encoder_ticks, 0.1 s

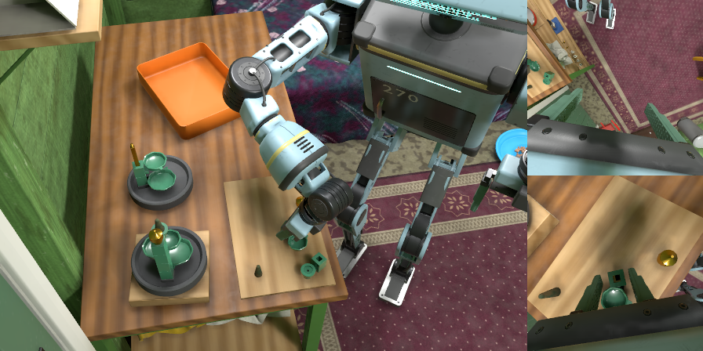R joints 118 17 -111 92 -95 97 168, 493 -148 842, -2 -46 -89, -100 5 0, 46. L joints -8 133 54 108 125 -88 49, 440 263 1124, 0 0 -100, 0 100 0, 110. Torso joints 404. Base. Camera 1113 160 1880, -54 -33 -77, -52 85 0
3392,2240,790,3090,963,3147,3957,46,1957,3562,2659,3280,3474,1050,2604,110,404,0,0,2048

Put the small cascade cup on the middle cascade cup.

3387,2238,788,3087,958,3143,3958,46,1957,3562,2659,3280,3474,1050,2604,110,404,0,0,2048
